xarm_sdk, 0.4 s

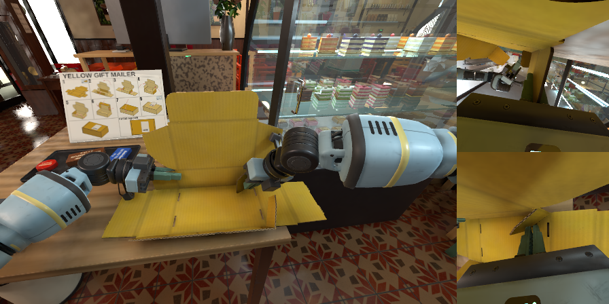R 609 -101 38, 41 36 -84, 19 -93 -30, 3. L 646 108 60, 3 -98 -21, 100 2 4, 2. Base. Camera 243 -8 406, 83 -7 -56, -9 -100 0
right.set_servo_cartesian([609.0, -100.9, 38.5, -160.2, -27.0, 2.3])
right.set_gripper_position(27)
left.set_servo_cartesian([646.1, 107.7, 59.9, 169.8, 78.0, 81.3])
left.set_gripper_position(19)
base.move(0.0, 0.0, 0.0)

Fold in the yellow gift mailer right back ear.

right.set_servo_cartesian([633.3, -80.0, 39.7, -165.0, -28.0, 2.4])
right.set_gripper_position(53)
left.set_servo_cartesian([646.5, 107.0, 54.9, 170.6, 77.7, 82.3])
left.set_gripper_position(1)
base.move(0.1, 0.0, 0.0)
